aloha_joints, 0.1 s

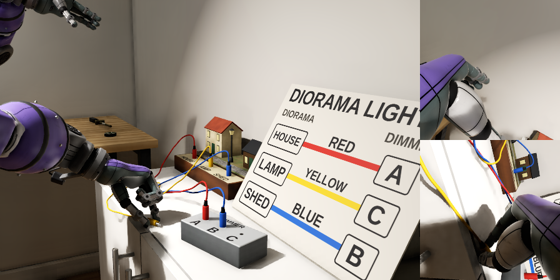R joints 75 82 -72 127 8 -61 45, 480 -380 813, 25 -55 -80, 95 30 9, 2, tips 15 35 125, 15 60 127, 6 43 74, -10 40 66. L joints 121 50 -45 130 54 -101 119, 517 139 1211, 59 -54 -60, -74 -66 -13, 96, tips 15 12 123, 21 -106 124, 4 -106 125, -13 -107 122. Torso joints 355. Base. Camera 163 -1159 1159, 49 84 -22, 86 -51 0
[2.116, 0.872, -0.792, 2.277, 0.936, -1.758, 2.074, 1.00, 0.015, 0.012, 0.123, 0.021, -0.106, 0.124, 0.004, -0.106, 0.125, -0.013, -0.107, 0.122, 1.305, 1.425, -1.260, 2.214, 0.138, -1.059, 0.791, 0.02, 0.015, 0.035, 0.125, 0.015, 0.060, 0.127, 0.006, 0.043, 0.074, -0.010, 0.040, 0.066, 0.355, 0.000, 0.000, 0.000]

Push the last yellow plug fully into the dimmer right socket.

[2.117, 0.871, -0.793, 2.276, 0.936, -1.758, 2.074, 1.00, 0.015, 0.012, 0.123, 0.021, -0.106, 0.124, 0.004, -0.106, 0.125, -0.013, -0.107, 0.122, 1.303, 1.425, -1.262, 2.210, 0.140, -1.057, 0.790, 0.00, 0.015, 0.036, 0.125, 0.016, 0.053, 0.126, 0.006, 0.043, 0.074, -0.010, 0.041, 0.066, 0.354, 0.000, 0.000, 0.000]
